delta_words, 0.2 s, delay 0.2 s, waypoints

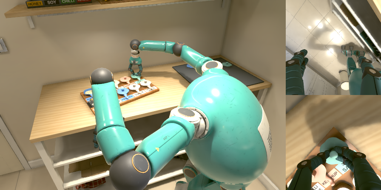R -79 662 1285, -5 99 12, 98 7 -20, 8, tips 0 -15 145, 12 9 145, -12 11 143. L -142 522 529, -1 100 0, 49 0 87, 126, tips 0 75 145, 12 -74 147, -12 -74 147. Base. Camera 1578, -2 56 83, 100 4 0

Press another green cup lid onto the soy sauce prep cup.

R up 2 tipaway 0 open 19t500493501i500512501m500512503 L left 1 away 1 tipaway 0 B500500500
